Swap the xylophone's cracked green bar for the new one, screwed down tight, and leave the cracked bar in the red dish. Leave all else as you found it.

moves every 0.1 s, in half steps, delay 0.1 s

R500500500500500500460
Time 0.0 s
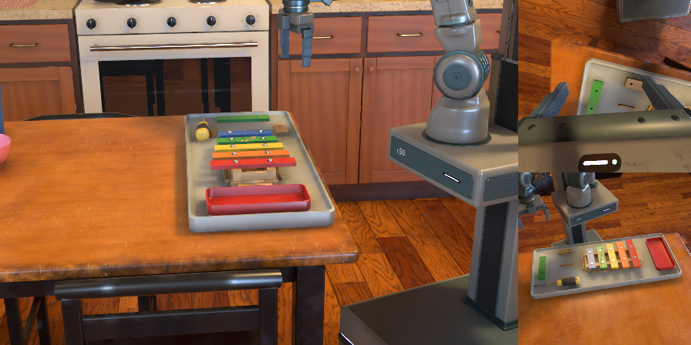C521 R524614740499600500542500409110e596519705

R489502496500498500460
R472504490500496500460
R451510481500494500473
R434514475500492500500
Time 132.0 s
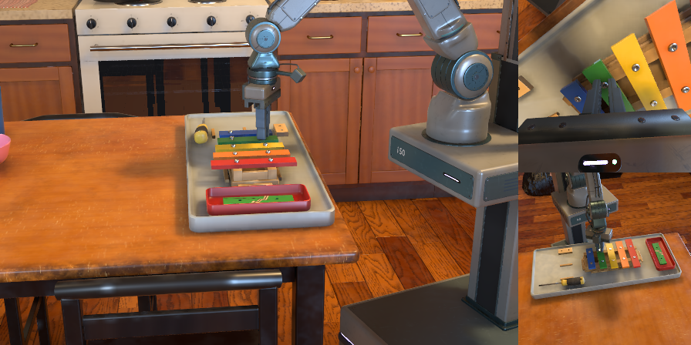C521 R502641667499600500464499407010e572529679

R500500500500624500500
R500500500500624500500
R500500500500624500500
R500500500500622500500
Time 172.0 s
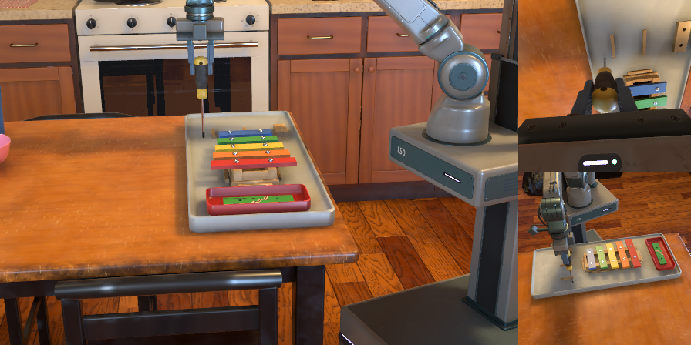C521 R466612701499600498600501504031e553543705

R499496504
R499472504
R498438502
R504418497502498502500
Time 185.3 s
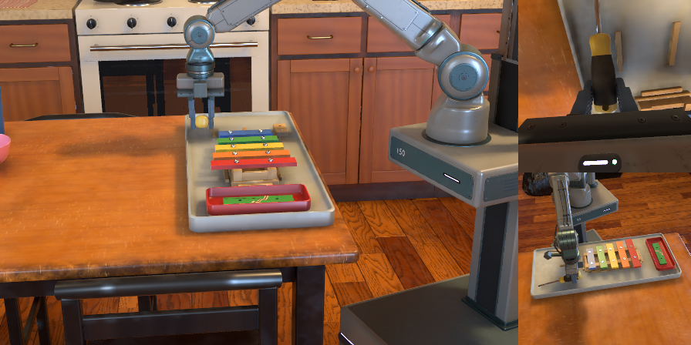C521 R465645696499600501600501504032e546551704

R501536494
R499522496
hold
R500500500
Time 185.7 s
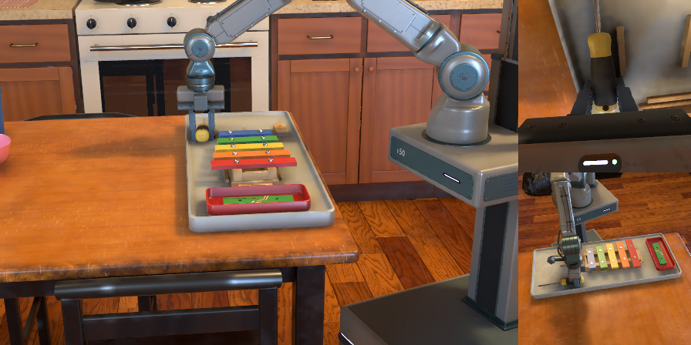C521 R465651695499600501600501504031e544554703

hold
R500502500496498501511
hold
R500500500498500500500
R500498500
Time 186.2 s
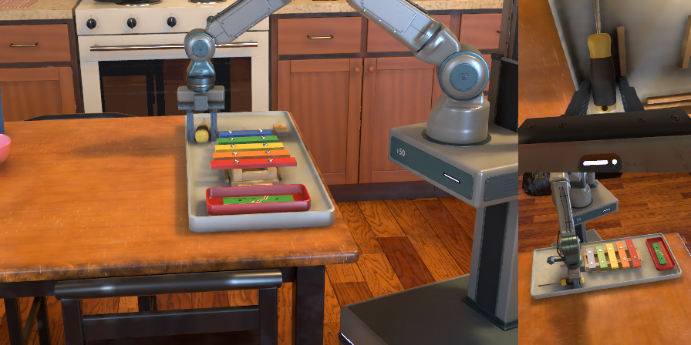C521 R465652695499600500600501505042e544554703

R500496500
R500482500
R500460500
R500436500
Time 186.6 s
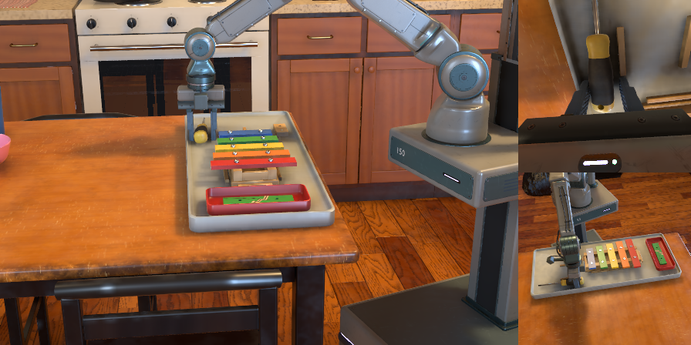C521 R465650695499600500600501504042e544553703

R504422501500500500540
R520416501500500500540
R543416502500500500540
R563424501500500500532
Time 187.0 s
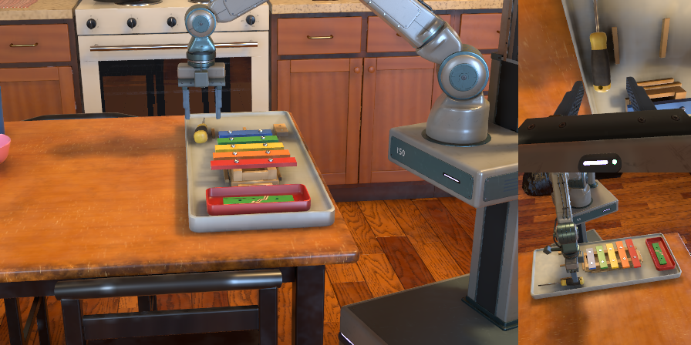C521 R467635695499600500600501504078e550547703

R577434501
R583440502
R581440504
R575444503
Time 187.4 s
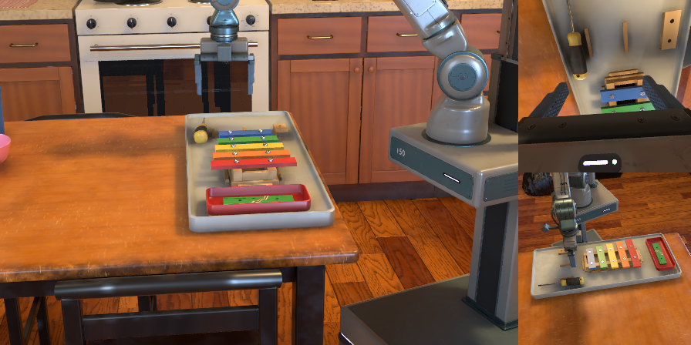C521 R480622695498600500600502504110e565533703

R567452502500500498500
R551464501
R535476501
R518488501
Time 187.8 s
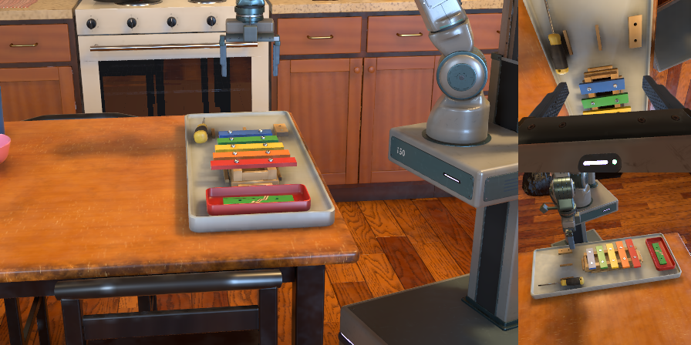C521 R496611696498600500600502504110e579524702

hold
hold
hold
hold
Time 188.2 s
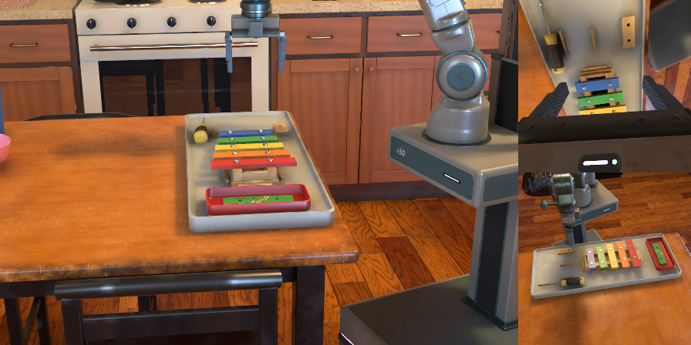C521 R498609696499600500600501504110e582523701

hold
hold
hold
hold
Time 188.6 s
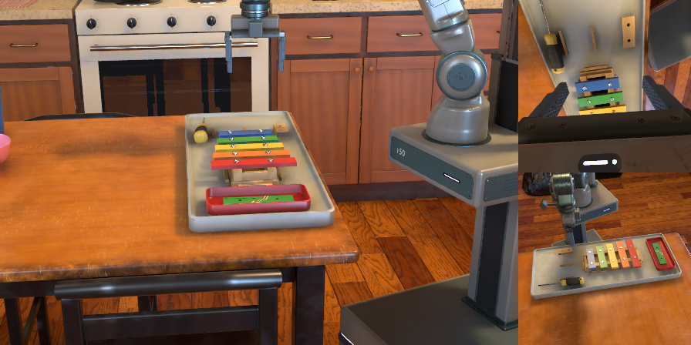C521 R498609696499600500600501504110e582523701

hold
hold
hold
hold
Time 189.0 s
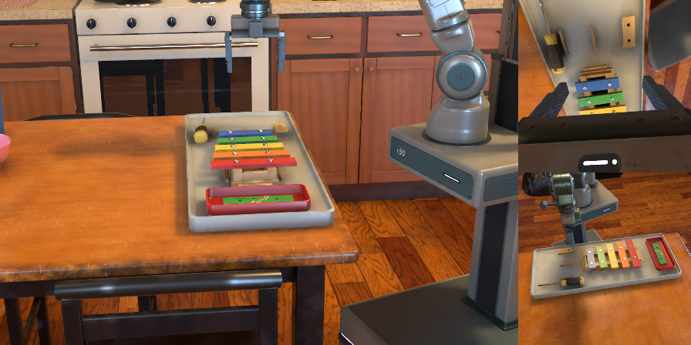C521 R498609696499600500600501504110e582523701

done
